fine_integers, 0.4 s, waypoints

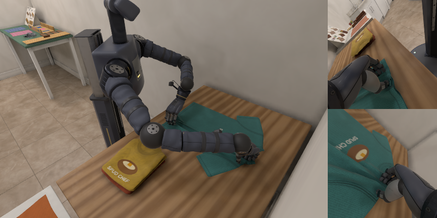R 638 -352 796, 2 2 -100, 62 79 2, 26, tips 15 27 124, 21 68 126, 4 69 125, -12 69 122, -28 71 109. L 307 -98 796, -1 -1 -100, 61 79 -2, 27, tips 15 -27 124, 21 -69 125, 4 -69 125, -12 -69 122, -27 -71 109. Base. Camera 394 -962 1509, -12 80 -59, 99 12 -5
63769,-35220,79570,10201,29615,315,2621,1500,2738,12395,2103,6842,12561,431,6876,12532,-1227,6898,12179,-2797,7092,10929,30716,-9762,79578,-10197,-29655,265,2659,1511,-2713,12393,2133,-6864,12542,389,-6881,12525,-1240,-6857,12203,-2729,-7098,10903,0,0,0

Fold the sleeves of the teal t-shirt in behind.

63673,-35376,78985,10067,29612,83,0,1757,5294,11569,2002,5378,12150,399,6104,12326,-1227,6297,12179,-2796,6490,10929,30797,-9703,79268,-10103,-29686,231,0,1894,-5927,11130,2024,-5152,12028,422,-5963,12216,-1240,-6355,12203,-2729,-6494,10903,2,0,10
